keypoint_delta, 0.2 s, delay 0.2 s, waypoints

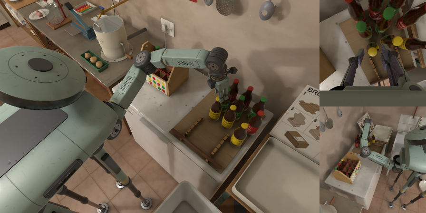R 235 726 588, 24 97 9, 37 0 -93, 46. Base. Camera 945, -7 81 59, 100 8 0

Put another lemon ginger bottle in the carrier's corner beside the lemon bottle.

R499540498499500503500501503 B499500500
